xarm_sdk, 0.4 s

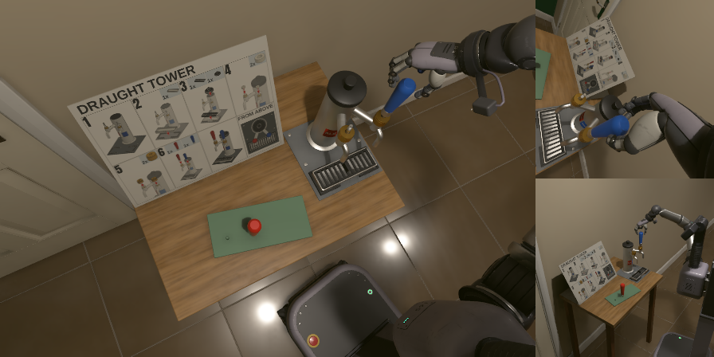R 482 -188 1141, -1 0 -100, 94 34 0, 36, tips 12 15 104, 20 64 105, 5 64 105, -8 33 54. Base. Camera 371 255 1668, 21 -24 -95, -60 -80 7
arm.set_servo_cartesian([481.8, -188.0, 1140.6, -179.8, -0.2, 109.7])
arm.set_gripper_position(380)
arm.move_thumb(12.2, 15.1, 104.2)
arm.move_index(20.0, 63.5, 105.1)
arm.move_middle(5.2, 63.8, 105.2)
arm.move_ring(-8.2, 33.4, 54.3)
base.move(0.0, 0.0, 0.0)

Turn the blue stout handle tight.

arm.set_servo_cartesian([483.2, -188.9, 1140.3, -180.0, -0.1, 161.7])
arm.set_gripper_position(384)
arm.move_thumb(11.7, 14.6, 104.2)
arm.move_index(20.0, 63.7, 105.0)
arm.move_middle(5.1, 63.6, 105.2)
arm.move_ring(-8.2, 33.4, 55.5)
